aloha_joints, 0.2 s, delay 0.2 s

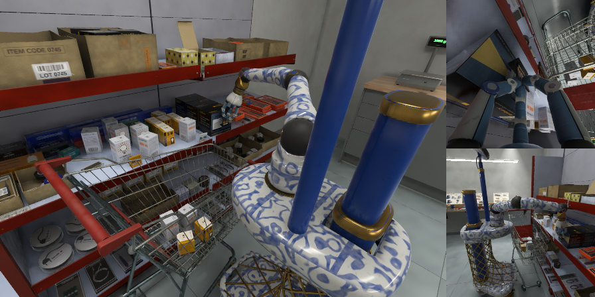R joints 61 73 68 61 -48 68 -132, 622 -274 913, 24 24 -94, -54 84 7, 1, tips 0 -6 146, 10 6 146, -6 3 146. Torso joints 543. Base. Camera -211 607 1413, 60 -62 -50, -70 -71 5
[1.072, 1.274, 1.193, 1.073, -0.842, 1.189, -2.302, 0.01, 0.000, -0.006, 0.146, 0.010, 0.006, 0.146, -0.006, 0.003, 0.146, 0.543, 0.000, 0.000, 0.000]

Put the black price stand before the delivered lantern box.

[1.073, 1.354, 1.175, 1.067, -0.859, 1.119, -2.396, 0.00, 0.000, 0.002, 0.142, -0.003, -0.001, 0.139, 0.004, -0.002, 0.139, 0.543, 0.000, 0.000, 0.000]
